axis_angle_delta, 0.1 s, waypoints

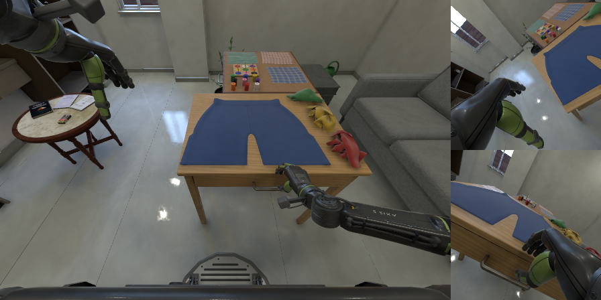R 418 -208 779, 37 17 -91, 93 -1 37, 40, tips 15 20 124, 21 74 125, 4 74 125, -12 75 122, -28 77 110. L 421 236 1134, 0 0 -100, -100 0 0, 96, tips 15 12 123, 21 -106 124, 4 -106 125, -13 -107 122, -28 -104 102. Base. Head 0 50. Camera 98 0 1337, 64 0 -77, 0 -100 0

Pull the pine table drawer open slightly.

right position: -1.1 -0.2 -4.9; rotation: 0.13 -0.98 0.11 9.8; gripper: 4.0; thumb: -0.1 0.0 0.0; index: 0.0 0.0 0.0; middle: 0.0 0.0 0.0; ring: 0.0 0.0 0.0; little: 0.0 0.0 0.0
left position: 0.0 0.1 0.0; rotation: 0.46 -0.88 0.10 0.1
base: 0.0 0.0 0.0
head: -0.5 0.0
